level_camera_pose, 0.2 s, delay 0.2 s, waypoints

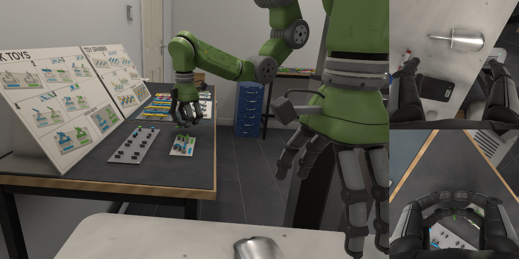R -19 278 814, 5 100 4, 66 0 -75, 0, tips 18 -7 130, 18 6 129, -18 7 131, -18 -7 131. L 174 191 282, 0 100 0, -19 0 98, 126, tips 18 74 147, 18 -74 147, -18 -74 147, -18 74 147. Base. Camera 1108, 1 34 94, 100 -4 0
R495569454505600504566500425000t500500500i500500500m500500500r500500500 L543548321500600500481500598126t500500500i500500500m500500500r500500500 B500500500

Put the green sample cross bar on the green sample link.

R492569455502600506595500468001t500501499i500498499m500496498r500504498 L544548320500600500481500598126
